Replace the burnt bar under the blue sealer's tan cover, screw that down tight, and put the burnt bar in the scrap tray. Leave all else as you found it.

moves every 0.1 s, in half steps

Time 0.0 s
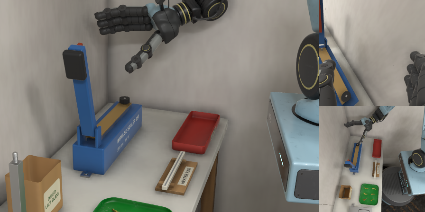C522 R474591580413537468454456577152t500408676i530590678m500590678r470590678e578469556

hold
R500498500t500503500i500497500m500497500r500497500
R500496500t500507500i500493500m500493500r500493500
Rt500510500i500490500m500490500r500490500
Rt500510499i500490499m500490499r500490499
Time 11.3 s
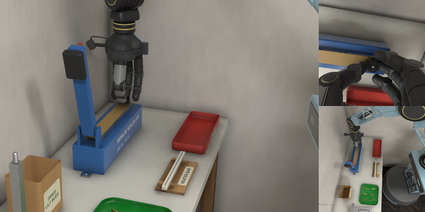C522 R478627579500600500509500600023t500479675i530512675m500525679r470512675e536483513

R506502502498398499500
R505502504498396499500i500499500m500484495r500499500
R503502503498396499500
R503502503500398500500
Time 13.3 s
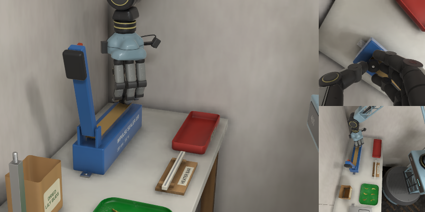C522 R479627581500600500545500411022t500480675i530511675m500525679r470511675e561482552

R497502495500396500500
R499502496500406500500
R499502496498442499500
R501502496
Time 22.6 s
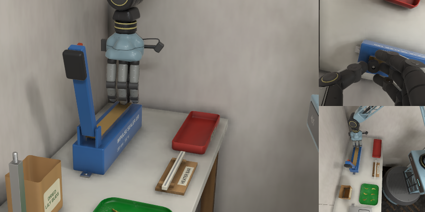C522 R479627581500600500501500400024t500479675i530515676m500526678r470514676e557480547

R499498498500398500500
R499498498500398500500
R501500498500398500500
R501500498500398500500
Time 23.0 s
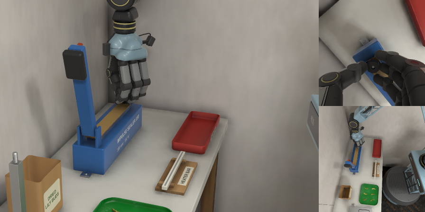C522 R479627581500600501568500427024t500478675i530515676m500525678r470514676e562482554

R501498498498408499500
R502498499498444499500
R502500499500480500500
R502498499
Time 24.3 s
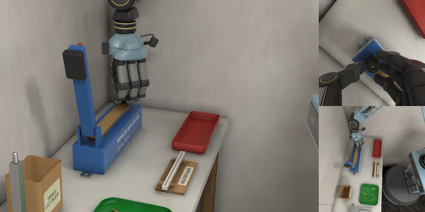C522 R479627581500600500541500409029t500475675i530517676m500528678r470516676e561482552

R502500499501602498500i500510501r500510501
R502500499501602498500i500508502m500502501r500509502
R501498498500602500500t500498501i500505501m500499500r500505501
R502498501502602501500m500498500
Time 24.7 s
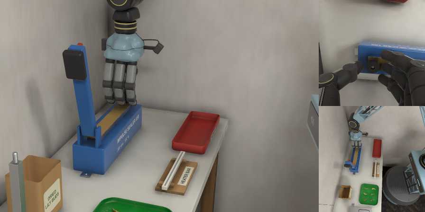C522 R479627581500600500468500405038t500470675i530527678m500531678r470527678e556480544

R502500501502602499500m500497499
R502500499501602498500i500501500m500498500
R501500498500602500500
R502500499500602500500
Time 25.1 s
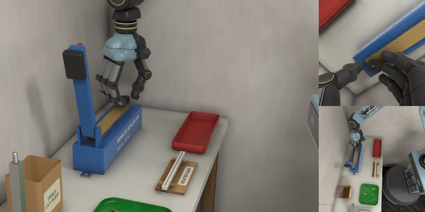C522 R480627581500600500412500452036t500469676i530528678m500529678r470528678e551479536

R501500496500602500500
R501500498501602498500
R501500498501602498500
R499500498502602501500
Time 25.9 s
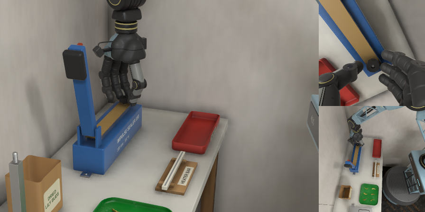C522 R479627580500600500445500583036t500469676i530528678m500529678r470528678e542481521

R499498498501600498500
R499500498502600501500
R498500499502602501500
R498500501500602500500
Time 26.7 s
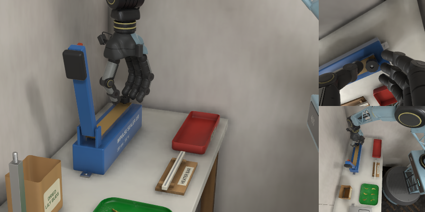C522 R479627580500600500578500562036t500469676i530528678m500529678r470528678e530487505

R499500502502600501500
R499500502500598500500
R500502500500596500500
R499500502500596500500
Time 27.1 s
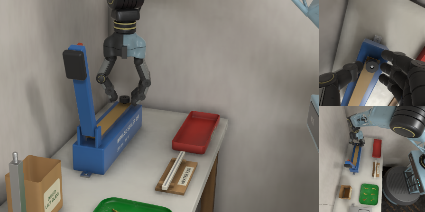C522 R479627580500600500600500496036t500469676i530528678m500529678r470528678e525492497

R501500502501598498500
R499500502501598498500
R500500500502598501500
R502500501502598501500
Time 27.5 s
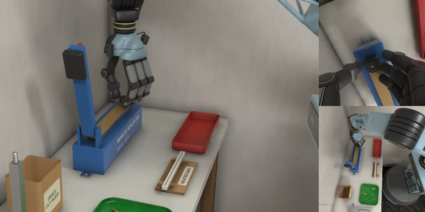C522 R479627580500600500573500432036t500469676i530528678m500529678r470528678e519498489

R502500501500582500500
R500502500500546500500
R501500502
hold
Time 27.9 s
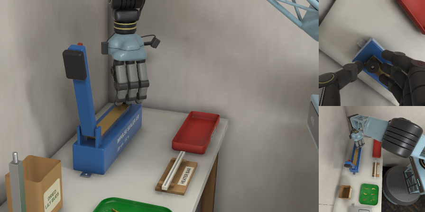C522 R479627580500600500542500409036t500469676i530528678m500529678r470528678e516502486

hold
Rt500503500i500498500m500497500r500498500
R502498501498498499500t500507500i500494500m500493500r500494500
Rt500510500i500491500m500490500r500491500
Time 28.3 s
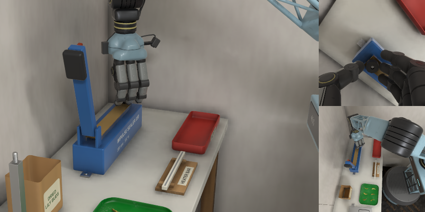C522 R479627580500600500543500410029t500473676i530525678m500525678r470525678e516502486

R500498500500498500500t500505500i500496500m500495500r500495500
Ri500495500m500500499r500495500
R500500500500498500500t500503499i500499500m500496499r500500499
R499500502500496500500t500508497i500498499m500493498r500498499
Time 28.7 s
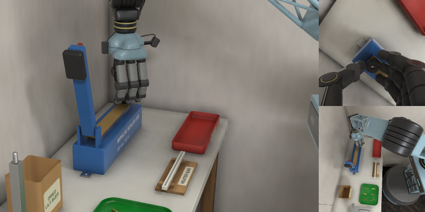C522 R479627580500600500544500410026t500475676i530520678m500525679r470520677e516502486

R500500500500490500500t500512496i500497499m500491498r500497499
R500500500500460500500t500512496i500496499m500490497r500496499
R500500500500426500500e517476521
R501500498500406500500t500511496m500489497
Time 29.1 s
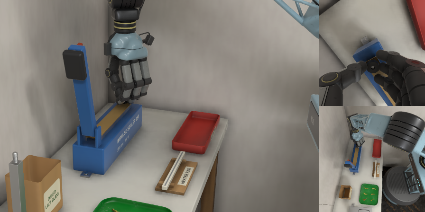C522 R479627580500600500573500431024t500478676i530517677m500525679r470516676e518499489

R501500496500400500500r500498500
R501500498498400499500
R503500497498400499500
R503500497500400500500
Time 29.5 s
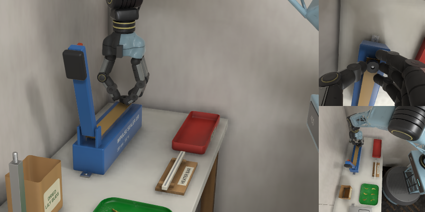C522 R478627580500600500600500496024t500477676i530516677m500525679r470515676e524493496

R503500497500400500500
R505500497500398500500
R505500497498396499500
R505500497498396499500
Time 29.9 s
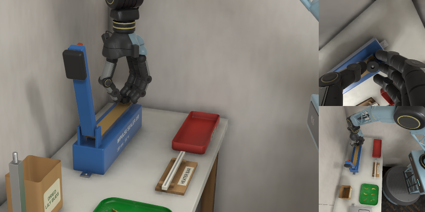C522 R478627580500600500577500564024t500477676i530516677m500524679r470515676e530487504

R504500499498398499500
R506500500500398500500
R506500500500396500500
R506500500498396499500
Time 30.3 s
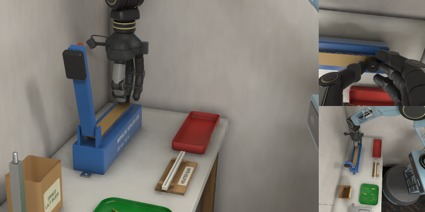C522 R479627579500600500514499599024t500478675i530516677m500525679r470515676e536483512

R506502502498396499500
R506502502498398499500e525490536
R506500502500398500500
R503502503498396499500
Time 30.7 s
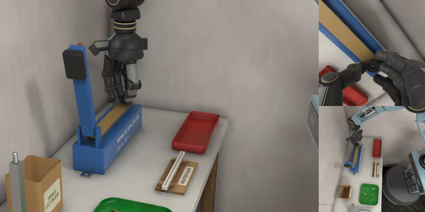C522 R479627579500600501444500583024t500478675i530516677m500525679r470515676e541481520

R505500504498396499500
R503502505498396501500
R503502505499398502500
R503502505500398500500
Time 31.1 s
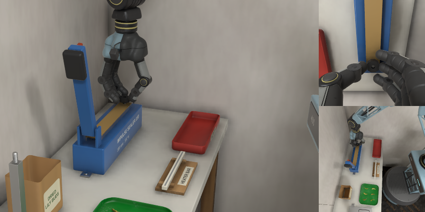C522 R480627580500600500403500524024t500478675i530516677m500525679r470515676e547479528

R501502504500396500500t500510497i500499500m500487497
R501502504498396499500
R501502504498396499500
R499502502500396500500
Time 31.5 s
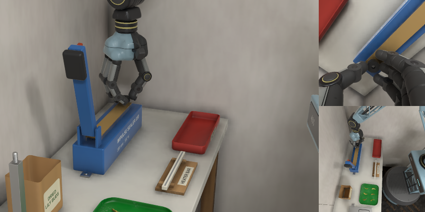C522 R480627580500600500413500451023t500479675i530515677m500526679r470515676e552479536

R499502502500398500500
R498502501500398500500
R498502501498398499500
R498502499498396499500
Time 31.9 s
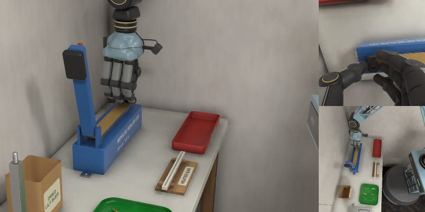C522 R479627581500600500468500405023t500479675i530515677m500526680r470515676e556480544

R498502499500396500500e518506534
R498502499499398502500
R499502498499398502500
R501502498498398499500
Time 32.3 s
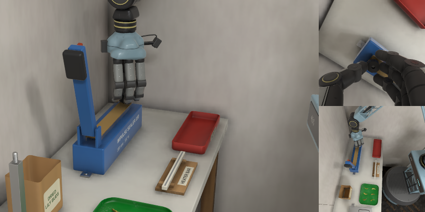C522 R479627581500600500541500409023t500479676i530515677m500526680r470515676e561481552

R499502498500398500500
R499502498500398500500
R501502498500412500500
R501502498498450499500
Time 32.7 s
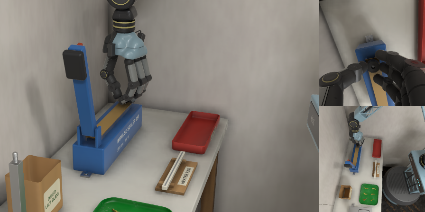C522 R478627581500600500588500453023t500479676i530515677m500525680r470515676e565484560

R502502499
hold
hold
R500500500500500500500
Rt500509497m500486496
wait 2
R502502501t500506498m500490497
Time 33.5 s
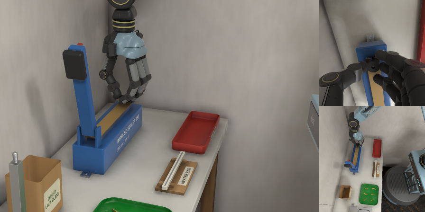C522 R478627581500600500589500455023t500479676i530515677m500526680r470515676e565485561

R504502501500508500500t500502499m500497499
R504502501500544500500t500499500m500501500
R504502501500580500500i500501500r500501500
R502502501502600501500i500502500m500501500r500502500
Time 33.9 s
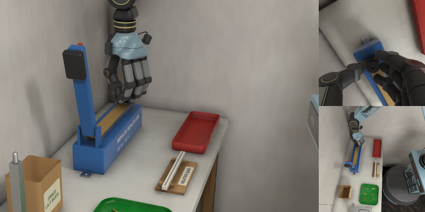C522 R479627581500600500566500425027t500476676i530516677m500527680r470515676e564483558

R502502501501604498500t500499500m500501500
R502500501501602498500t500497500i500504500m500504500r500504500
R502498501501602498500t500493500i500509501m500505500r500509501
R502498499502602501500t500493500i500510501m500504499r500510501
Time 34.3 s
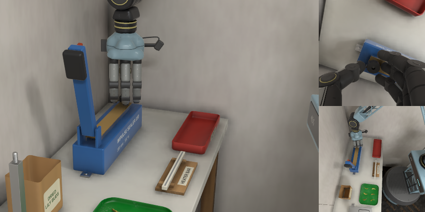C522 R479627581500600500497500400035t500473676i530522677m500531680r470521677e559481550

R501500498502602501500t500495500i500508501m500500499r500509501
R502500499501602498500m500498499
R502500501501602498500i500502500
R502500501500602500500m500498499
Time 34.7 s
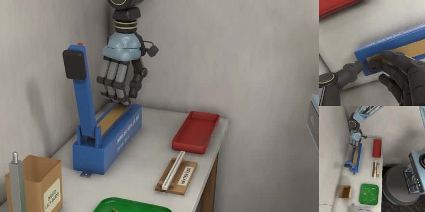C522 R480627581500600500430500428037t500469676i530527678m500530679r470528678e554480542

R501500498500602500500i500501500
R501500498501602498500
R501500496501602498500
R501498496502602499500
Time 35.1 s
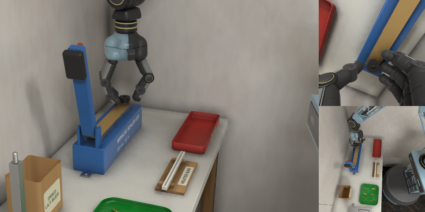C522 R480627580500600499400500494036t500469676i530528678m500529678r470528678e550479534

R501498498502602501500
R499500498502602501500
R500500500500602500500
R501500498501600498500
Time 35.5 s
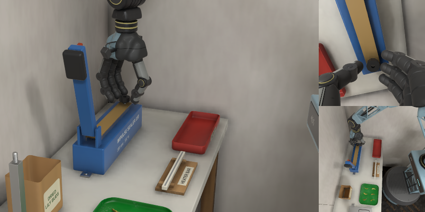C522 R480627580500600500423500563036t500469676i530528678m500529678r470528678e545479526

R501500498501600498500
R499500498500602500500
R498500499502602501500
R498500499502602501500
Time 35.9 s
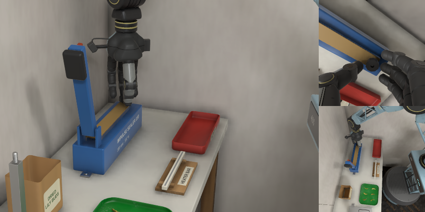C522 R479627580500600500485500599036t500469676i530528678m500529678r470528678e540481518

R498500499501602498500
R500500500501602498500
R498500501502602501500
R498500499502602501500
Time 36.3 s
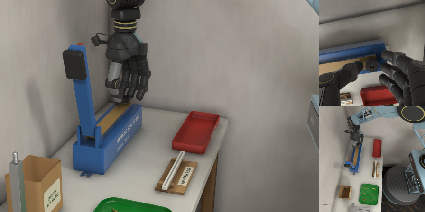C522 R479627580500600500556500583036t500469676i530528678m500529678r470528678e534484510

R499500502500602500500
R499500502500600500500
R499500502501598498500
R500500500502598499500
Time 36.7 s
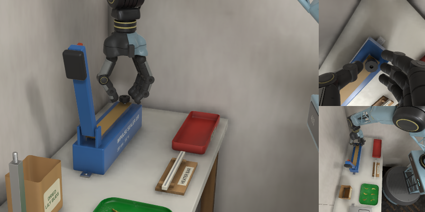C522 R479627580500600499597500524036t500469676i530528678m500529678r470528678e529488502

R499500502502598499500
R499500502502598501500e468532456
R499500502500598500500
R500500500500596500500
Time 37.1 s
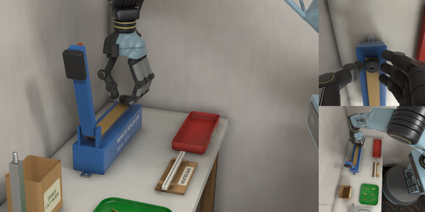C522 R479627580500600500589500455036t500469676i530528678m500529678r470528678e522494494

R502500501500596500500
R502500501500598500500
R499500502500586500500
R502500501501550498500
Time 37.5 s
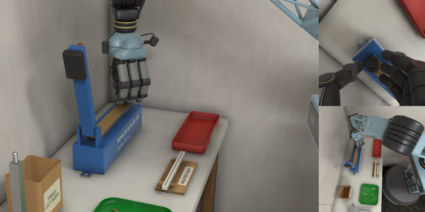C522 R479627580500600500544500410036t500469676i530528678m500529678r470528678e517501487

R502500501
hold
hold
Rt500503500i500498500m500498500r500498500
R500502500t500507500i500495500m500494500r500495500
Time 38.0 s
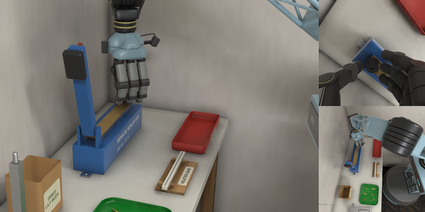C522 R479627580500600500542500409034t500470676i530527678m500528678r470527678e516502486

R500502500500498500500t500510500i500491500m500491500r500492500
Rt500506500i500496500m500495500r500495500
Rt500506500i500496500m500501500r500496500
R499500502500498500500t500500499i500496500r500496500
